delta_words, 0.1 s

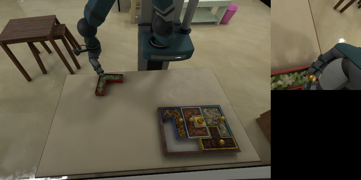R -185 520 455, 38 80 -47, -50 60 62, 16, tips 15 26 124, 23 56 126, 6 56 126. Base. Camera 1346, -1 83 56, 100 1 0

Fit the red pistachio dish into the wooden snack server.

R down 1 near 1 close 15t501513497i499496498m500494498 B500500500
